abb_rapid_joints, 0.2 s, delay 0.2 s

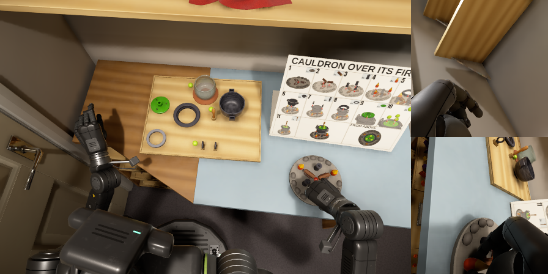R joints 135 129 -103 126 93 -80 -54, 274 -498 32, 19 -30 -93, 70 71 -8, 5, tips 16 32 124, 16 59 125, 7 45 63, -10 43 56, -22 42 51. L joints 17 14 -21 133 -59 -47 53, 520 213 155, 94 26 -24, -23 -9 -97, 22, tips 15 -21 124, 15 -72 125, 7 -43 74, -10 -40 66, -22 -39 60. Torso joints 186. Base. Camera 120 -179 927, 37 4 -93, 1 -100 -4
T_ROB_R: MoveAbsJ [134.8,129.4,-102.6,126.2,93.3,-80.4,-53.8], vmax, fine, tool0;
T_ROB_R: g_MoveTo 5.2;
T_ROB_R: Set_thumb [15.8,31.8,124.2];
T_ROB_R: Set_index [15.9,59.4,125.1];
T_ROB_R: Set_middle [6.8,44.8,62.9];
T_ROB_R: Set_ring [-10.0,42.9,55.8];
T_ROB_R: Set_little [-21.8,41.7,50.8];
T_ROB_L: MoveAbsJ [17.0,14.3,-20.7,133.4,-58.5,-47.1,52.6], vmax, fine, tool0;
T_ROB_L: g_MoveTo 21.9;
T_ROB_L: Set_thumb [14.6,-20.8,124.0];
T_ROB_L: Set_index [15.1,-72.3,125.3];
T_ROB_L: Set_middle [6.6,-43.2,74.0];
T_ROB_L: Set_ring [-10.1,-40.0,66.1];
T_ROB_L: Set_little [-21.5,-39.3,59.5];
Set_torso [186.5];
Set_base [0.0,0.0,0.0];

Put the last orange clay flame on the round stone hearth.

T_ROB_R: MoveAbsJ [134.7,129.5,-102.8,126.2,93.2,-80.2,-54.0], vmax, fine, tool0;
T_ROB_R: g_MoveTo 9.0;
T_ROB_R: Set_thumb [15.5,28.8,124.2];
T_ROB_R: Set_index [15.7,62.3,125.0];
T_ROB_R: Set_ring [-10.1,43.2,55.7];
T_ROB_R: Set_little [-21.4,41.7,50.7];
T_ROB_L: g_MoveTo 22.4;
T_ROB_L: Set_thumb [14.8,-21.7,123.8];
T_ROB_L: Set_index [14.9,-72.3,125.3];
T_ROB_L: Set_middle [6.6,-43.3,74.2];
T_ROB_L: Set_ring [-10.2,-40.0,65.4];
T_ROB_L: Set_little [-20.9,-39.3,59.0];
